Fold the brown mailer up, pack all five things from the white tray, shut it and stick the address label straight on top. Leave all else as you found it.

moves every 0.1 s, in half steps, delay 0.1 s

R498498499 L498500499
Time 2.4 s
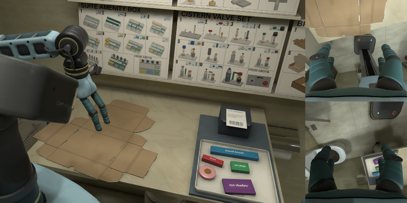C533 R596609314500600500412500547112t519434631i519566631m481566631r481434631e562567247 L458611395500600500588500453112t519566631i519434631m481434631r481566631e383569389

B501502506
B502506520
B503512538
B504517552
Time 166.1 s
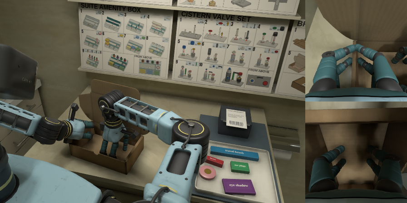C533 R475669418500600500462500408051t519466631i519534631m481535631r481466631e530608366 L445659440531557576593499463000t520502628i519492626m481485629r481510628e360594391

Rr500501500 Lr500499500
Rt499499500m500500501
L497538493t499498499i500501501m500506498r500496499
Ri500506501 L497526493488500503500t499492496i500510496m500516493r500487494
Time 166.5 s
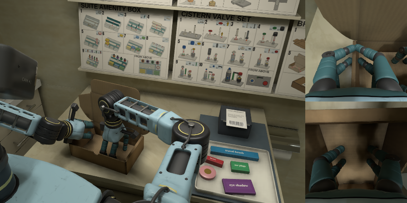C533 R475669418500600500462500408051t518466631i519534631m481535631r481466631e530608366 L445659440531557576593499463000t519503628i519492626m481485629r481511628e361594391

L497512493485500504500i500511495r500486493
Rm500499500 L497504493485500504500t500498499i500504498m500505498r500497498
Rr500501500 L497498493486500502500t500503500i500499500m500498500r500505501
Rt500498501 L499496494t500505501i500496501m500496501r500507502
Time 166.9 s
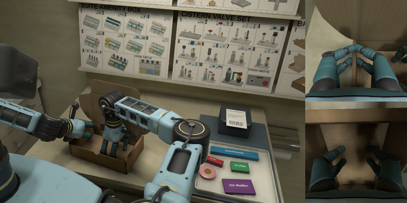C533 R475669418500600500462500408051t518467631i519535631m481536631r481467631e531608366 L445658439531561573593499462000t519502627i519492626m481485629r481508627e360592391

Rm500497500 L501498496493498500500t500506501i500495501m500495500r500508501
Rt500497501i500504501 L504500498494498501500t500519503i500483503m500486501r500515502
Rm500497500 L504502501494500501500t499518502i500480503m500486501r500517502
Rm500497500r500500501 L504504501496500499500t499514502i500482503m500492501r500517502
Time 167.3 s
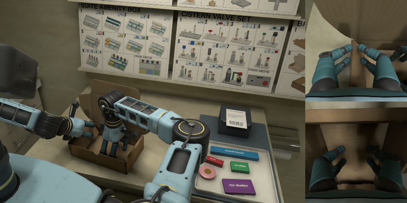C533 R475669418500600500462500408051t518467631i519534631m481536631r481466631e531608366 L445658438530564571593497463018t519515630i519481629m481475630r481521630e360591391

Rt500497500 L504504501496500499500i500495502m500501501r500512501
Rm500496500 Li500503501m500505501r500508501
Rt500497500 L506502499496500499500t500501500r500504500
Rr500499500 Lt500501500i500503500m500502500r500501500
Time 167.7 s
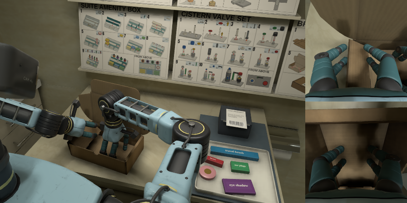C533 R475669418500600500462500408053t518465631i519535631m481535631r481466631e531608366 L446658438530566569593496463036t518524631i519473631m481473631r481536631e360591391

Rm500496500 L506502499496500499500r500498500
Rt501499500 Lr500494500
L506506499497500500500m500502500r500493500
Rt501500500 L504510501496500502500r500493500
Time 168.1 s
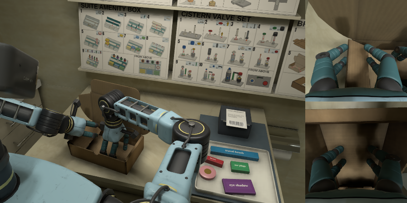C533 R475669418500600500462500408054t519464631i519534631m481535631r481466631e531608366 L447658438531567568593495463035t518525631i519474631m481473631r481534631e361591391

Rm500496500 L503516500493500503500m500503499r500494499
L502518501493500503500i500501500r500494499
Rt500501500i500504501 L502518501493502503500m500503499
Rm500495500 L502514501
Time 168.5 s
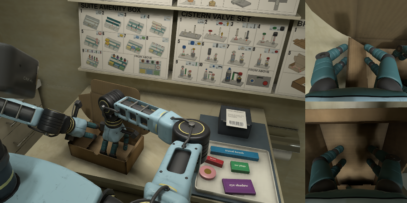C533 R475669418500600500462500408054t519464631i519535631m481535631r481466631e531608366 L447660438530569566593495463035t518525631i519474631m481474631r481528631e362591391

L502510501t500495500m500501500r500499500
Rt500502501 L500506500i500499500m500499500r500501500
L499504502t500495500i500499500
Rt499502501 L497504500503498500500t500495500i500499500r500502500
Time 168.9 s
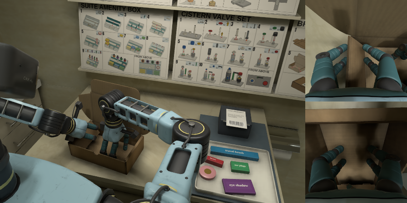C533 R475669418500600500462500408054t519464631i519535631m481535631r481466631e531608366 L447662438530570564593495463031t518521631i519474631m481474631r481528631e362591392

Rt499502500 L496502502504498501500t500495500i500501500
Rt499503500i500503501 L496502502504500501500t500495500i500501500
L496502502504500501500t500495500i500501500
L496502502504500501500t500495500i500499500
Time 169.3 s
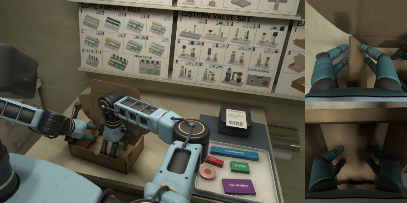C533 R475669418500600500462500408054t519465631i519535631m481535631r481466631e531608366 L446662439530569566593496463025t518515631i519474631m481473631r481530631e362592392

L496502502504500501500t500495500i500499500r500500501
Rt500503500 L496502502504500501500t500499500i500501500
Rt500504500m500495500 L496502502504500501500t500494497i500512497m500511498r500488498
L496502502504500501500t500486493i500523492m500523493r500476493
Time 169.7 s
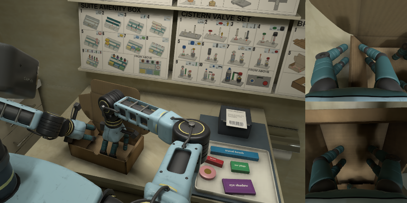C533 R475669418500600500462500408054t519465631i519535631m481535631r481466631e531608366 L445662439530567568593497463023t518513632i519474631m481474631r481531631e361592391

Rm500494500 L496502502504500501500t500479489i500531486m500531487r500467487
Ri500502501 L497504500506500499500i500523489m500523489r500476490e500500500
L500502497510500497500t500480490i500520491m500521490r500484493
L498504496511498495500m500519491r500486494
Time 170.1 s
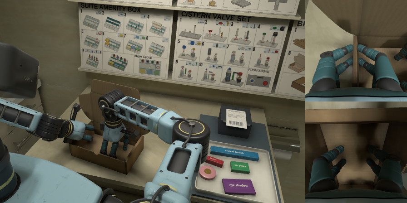C533 R475669418500600500462500408054t519465631i519535631m481535631r481466631e531608366 L445663439530565570593498462004t518508629i519488627m481487627r481511626e361593391

Rt500504500 L498504496511498495500
L498504496
Ri500501501
Rt500505500r500499500
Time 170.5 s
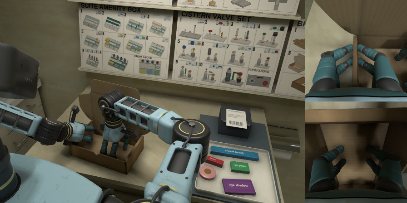C533 R475669418500600500462500408054t519465631i519535631m481535631r481466631e531608366 L445663439530561573593499463004t518508630i519488628m481487627r481511626e360594391

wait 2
Ri500500502 L500506497497500500500t501485492i500515493m500514495r500492497
L498508499494500501500t501487494i500511495m500510497r500496499
Rm500493500 L500510500492500501500t500489495i500508497m500507498r500499500
Ri500500501 L500512500490498503500t500490496i500506498m500505499r500500501
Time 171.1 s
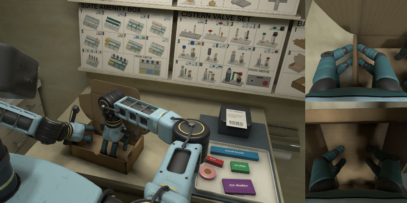C533 R475669418500600500462500408053t519466631i519535631m481532631r481466631e531608366 L445663439530563572593499462004t519508630i519487628m481487628r481511627e361594391

Rm500497500 L502514501490498503500t500491496i500505498m500504499r500501500
L500516503489498502500i500504498m500503499r500501500
Rm500499500r500501500 L500516503492500501500t499492497i500504499r500502500
Lt499493497i500504499r500501500
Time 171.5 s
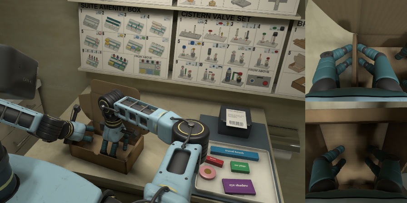C533 R475669418500600500462500408052t519466631i519534631m481531631r481465631e530608366 L445664439529566569593499463005t519507630i519486629m481485629r481513627e361593392

Rm500500501 Li500504499m500504499
Rm500501501 L499510502t499494498m500503499
Rm500501500 Li500504499r500501501
Rm500502500
L499514502500498500500i500503499
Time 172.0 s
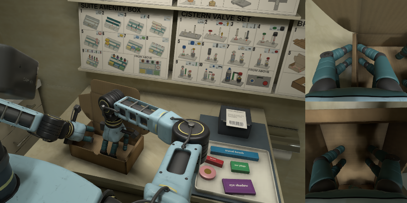C533 R475669418500600500462500408052t519467631i519535631m481531631r481466631e530608366 L445664439529567568593499462006t519508630i519486629m481485629r481514628e362593392

Rm500503500 L499518502502498497500
Rt500503499i500499500 L498520499505498496500
L498520499507500497500
Rt500502500m500504501 L498524499510500497500i500505499m500504499
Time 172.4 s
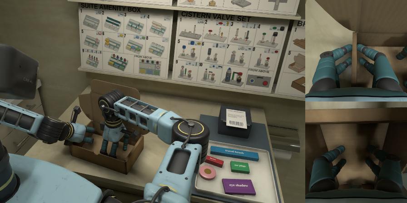C533 R475669418500600500462500408051t519468631i519535631m481532631r481466631e530608367 L445665439529566570593498463006t519507630i519485629m481485629r481515628e362594392

Ri500499501m500504501r500500501 L500526497512500494500e502516504
Rt500499501m500505501 L502528494514500491500e530486510
Rt500498500 L498526496516500492500e549454511
Rt500498500m500506501 L497524498e546462508
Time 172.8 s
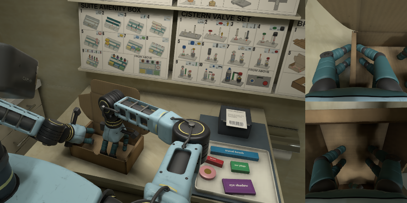C533 R475669418500600500462500408049t519469631i519535631m481532631r481466631e531608366 L445666439529564571593498463006t518506630i519484630m481484629r481515628e364592393

Rt500497500 Le525492506
Rm500507501
Rt500497501
Rm500507501
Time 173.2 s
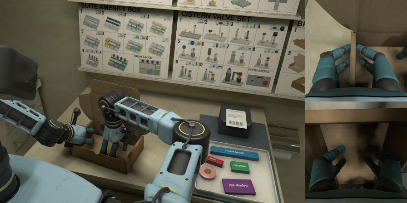C533 R475669418500600500462500408052t519467631i519534631m481532631r481466631e531608366 L445665439530563572593499462006t518505630i519483630m481483629r481515628e370583393

Ri500499501m500508501 Lt501493496i500511495m500510496r500495498
Lt501485491i500525487m500524488r500481491
Rm500508501 L494526498t500476483i500538474m500537476r500469480
Rm500509501 L494526498t500476483i500538474m500537475
Li500538474r500479485
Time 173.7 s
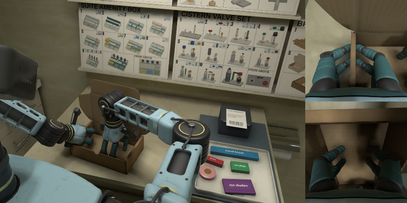C533 R475669418500600500462500408051t519467631i519534631m481532631r481466631e531608366 L445665439530563572592499462003t518504629i519485629m481485629r481505624e370583393

Rt500497501
Rt500497500i500498501m500510500
hold
Rr500500499
Rt500497500
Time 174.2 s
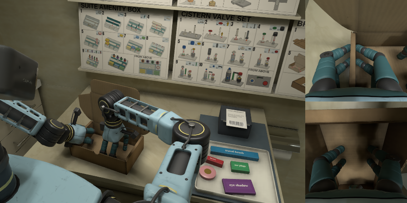C533 R475669418500600500462500408052t519466631i519534631m481538631r481465631e531608366 L445665439530563572592500462003t518504628i519485629m481485629r481504624e370583393

Rt500501500i500497501m500501500r500503500 Lt500482488i500530482m500529483r500484489
Rt500506499i500491499m500490499r500510499 L494520498507496493500t500493497i500511496m500511496r500494497
Rt500511498i500484497m500481498r500517497 L494516498505498494500t500501500i500499500m500499500r500501500e480532503
Rt500514498i500479496m500477497r500522496 L494510498502498494500t500503500i500497500m500497500r500503500e477530501
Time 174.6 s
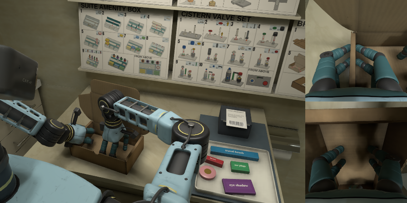C533 R475669418500600500462500408052t519466631i519534631m481540631r481465631e530608366 L445665439529563572593500462004t518504629i519484630m481485629r481505624e370583393

Rt500507499i500484497m500484498r500514498 L497504500502500497500t500504500i500495500m500495500r500504500e477526501
Rt500500501i500494499m500490499r500501500 L498496503501500498500t500519501i500486501m500486501r500518504e481518499
Rt500497502i500505502m500496501r500493502 L498490503500500500500t500522501i500488501r500518505e482512497
Rt500495501i500509502m500499501r500491502 L499482502499502502500t500515501i500495501m500493501r500514505e486502495
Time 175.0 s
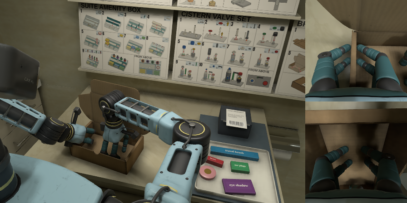C533 R475669418500600500462500408027t519476629i519519628m481528629r481482628e531608366 L445666439528566570593498464018t518512630i519478630m481478630r481511626e368585392

Rt500494502i500508502m500501502r500491502 L500472503495502504500t500502501i500503501m500503501r500505503e486490492
Rt500494501i500508501m500502501r500492501 L500462503490500507500e487484491
R502512501t500493502i500508502m500503502 L500452500483500510500i500503500e488482489
R499486502i500508501m500504501r500493501 L498442496473500513500e485480487
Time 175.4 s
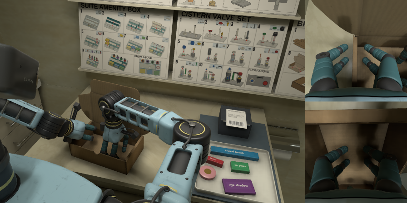C533 R475669418500600500462500407033t519475629i519524629m481528630r481476630e531608366 L444661439527569567593499463034t518525631i519475631m481474631r481524631e365584391

R496454502 L493436493465500514500t500495500i500505500m500505500r500495500e486474485
R493422503500498500500i500505501m500503501 L489436485458498514500i500505500m500505500
R491404499t500495500i500507501m500506501r500494501 L484438478455496511500t500495500i500505500m500505500r500495500
R499406492t500493500i500508501m500507501r500492501 L483452475452482502500t500495500i500505500m500505500r500495500
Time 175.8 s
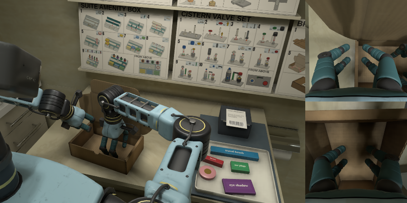C533 R474663419500600500462500407046t519468631i519531630m481531631r481469630e531605367 L443652438521582553593500464026t518521631i519479631m481479631r481521631e363580389

R512420487m500506500 L482468480448464490500t500495500i500505500m500505500r500495500
R543446472t500497500 L482482484447450481500t500495500i500505500m500505500r500495500
R571470457i500501500 L479486485446446478500t500495500i500505500m500505500r500495500
R592486441 L476488485448446477500t500495500i500505500m500505500r500495500
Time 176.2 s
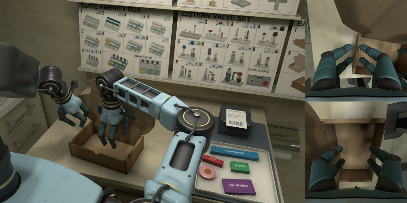C533 R476649417500600501463501407060t519462631i519538631m481537631r481462631e533599365 L439645434517594530598488482014t518515631i519484631m481484631r481515631e362578387

R603496434 L475488484448446477500t500495500i500505500m500505500r500495500
R607500434 L473490486446444478500t500495500i500505500m500505500r500495500
R609504438498498499500 L471490489446444478500t500495500i500505500m500505500r500495500
R610506447498496499500 L470492490448446480500t500496500i500505500m500505500r500495500
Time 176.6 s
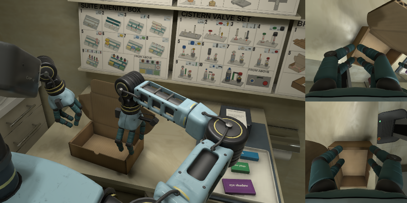C533 R493647407500600501463501407060t519462631i519538631m481538631r481462631e549599355 L435643432524597506595475520002t518508631i519490631m481490631r481510631e358581387

R615508455498492499500 L469492492448446480500t500499500i500501500m500501500r500499500e477518491
R617512464498488499500 L467494491448446480500t500491496i500513494m500513494r500488494
R620516474498484499500 L466492493448446477500t500495498i500507497m500506497r500494497
R621518479498482499500 L465494494448446477500t500493497i500511495m500510496r500490496
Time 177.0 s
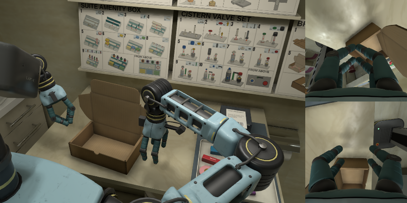C533 R512648399500600502467501406060t519462631i519538631m481538631r481462631e562601341 L430642430538591486578476558000t518505631i519493631m481493631r481506631e353585385

R623518483498480499500 L464494496448446477500t500496499i500506498m500504499r500496499
R622518485498480499500 L462496495448446480500m500504498r500496498
R622518485498482499500 L465496494451448479500t500497498i500505498r500496498
R622518485500482497500e519502450 L475498494465464487500
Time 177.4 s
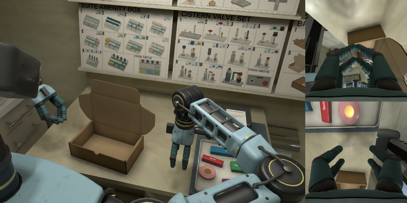C533 R533651396499600501478500403060t519462631i519538631m481538631r481462631e569602328 L425640429557579475551490585000t518505631i519493631m481494631r481506631e347590382

R615516485500482497500e515500456
R581512487e510498473
hold
R511500498501498498500
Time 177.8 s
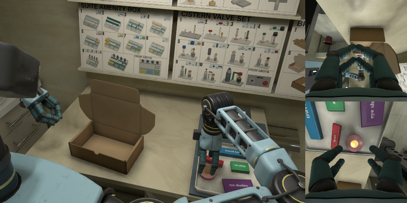C533 R553654394499600500488500401060t519462631i519538631m481538631r481462631e572603320 L422640428565571473537501593000t518505631i519493631m481493631r481506631e343592379

Lt500497499
R498498499
Li500504498
R500500497
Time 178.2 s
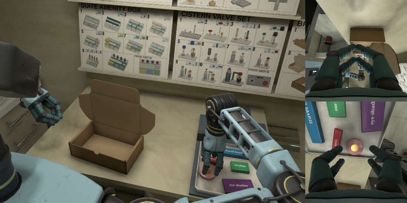C533 R554654394500600500489500401060t519462631i519538631m481538631r481462631e572603319 L422640428565571473537501593000t518506631i519493631m481493631r481506631e344592379

L498500496m500504498r500496498
Lt500498499
Li500504498
L498498496
hold
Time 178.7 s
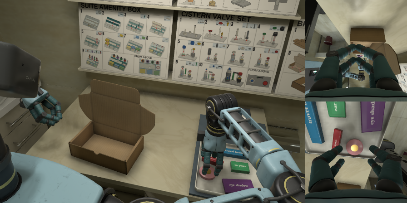C533 R554654394500600500489500401060t519462631i519538631m481538631r481462631e572603319 L421640428565571473537501593000t518506631i519493631m481493631r481506631e343592379

Lr500497498
hold
R500514497
R501542498
R501560498
R501564498 Lm500503499
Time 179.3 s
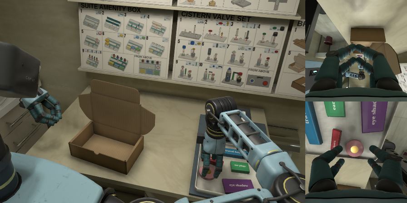C533 R555658394500600500489500401060t519462631i519538631m481538631r481462631e572603319 L421640428565571473537501593000t518506631i519493631m481494630r481507630e343592379

R501548498t500512500i500488500m500488500r500512500
R498526499
R498510499t500504500i500497500m500497500r500504500
Rt500505498i500492498m500492498r500508498
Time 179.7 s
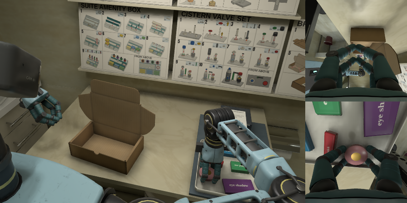C533 R555666394500600500489500401042t519471631i519530631m481530631r481470632e572606319 L421640428565571473537501593000t518506631i519493631m481493631r481507630e343592379

Rt500509497i500485496m500485496r500515496
Rt500514496i500479494m500478494r500521494 Li500503498
R501496498
R500486497t500511498
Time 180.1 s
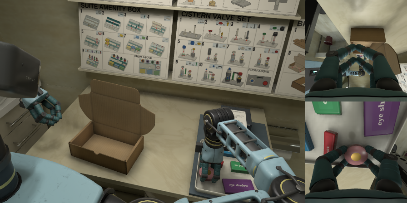C533 R555666394500600500489500401038t519473630i519527630m481528630r481472631e572606319 L421640428565571473537501593000t518506631i519493631m481493631r481507630e343592379

R500466497m500481495
R500440497
R493426500500502500500
R480424500
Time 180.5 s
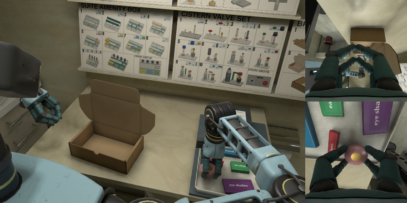C533 R555660394500600501489501401037t519473630i519527630m481527630r481472631e572605319 L421640428565571473537501593000t518506631i519492630m481493631r481507630e343592379

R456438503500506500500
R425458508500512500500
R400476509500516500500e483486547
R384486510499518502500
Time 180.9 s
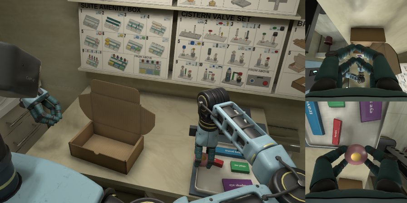C533 R546650395500600501484501401037t519473630i519527630m481527630r481472631e571602321 L421640428565571473537501593000t518506631i519492630m481493631r481507630e343592379

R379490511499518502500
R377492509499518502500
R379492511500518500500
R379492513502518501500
